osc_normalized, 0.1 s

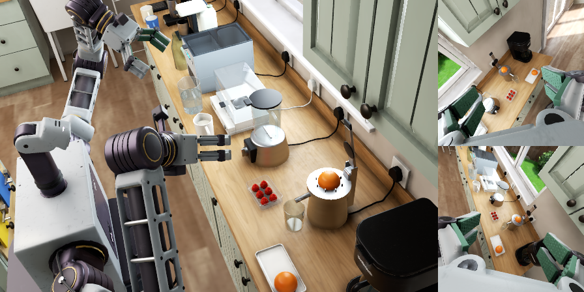R 383 -189 644, 58 53 -63, 77 -60 21, 112. L 371 189 665, 61 -47 -64, -66 -75 -8, 112. Camera 266 -882 1257, 16 73 -66, 94 -32 -12

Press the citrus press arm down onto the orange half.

[0.107, 0.062, -0.077, 0.013, -0.009, -0.045, -1.00, 0.000, 0.000, 0.000, 0.000, 0.000, 0.000, -1.00]
